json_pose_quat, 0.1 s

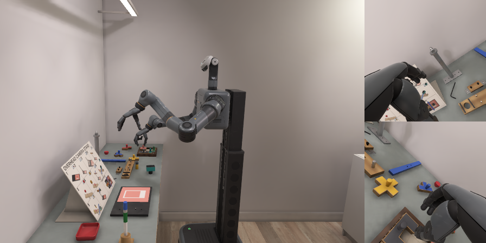R 529 -333 90, 1 0 -100, 100 8 2, 36, tips 16 21 124, 26 74 125, 6 73 125, -13 40 66. L 587 152 335, 0 0 -100, -100 0 0, 96, tips 17 13 122, 29 -106 123, 6 -107 125, -18 -107 121. Base. Camera 488 1769 716, -13 -97 -20, -99 13 3
{"right": {"position": [0.529, -0.333, 0.090], "rotation": [0.004, 0.678, 0.735, 0.006], "gripper": 0.036, "thumb": [0.016, 0.021, 0.124], "index": [0.026, 0.074, 0.125], "middle": [0.006, 0.073, 0.125], "ring": [-0.013, 0.040, 0.066]}, "left": {"position": [0.587, 0.152, 0.335], "rotation": [0.000, 0.707, -0.707, 0.000], "gripper": 0.096, "thumb": [0.017, 0.013, 0.122], "index": [0.029, -0.106, 0.123], "middle": [0.006, -0.107, 0.125], "ring": [-0.018, -0.107, 0.121]}, "base": [0.000, 0.000, 0.000]}

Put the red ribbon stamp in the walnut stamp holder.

{"right": {"position": [0.560, -0.368, 0.095], "rotation": [0.000, 0.688, 0.726, 0.005], "gripper": 0.037, "index": [0.026, 0.074, 0.124], "middle": [0.006, 0.074, 0.125]}}
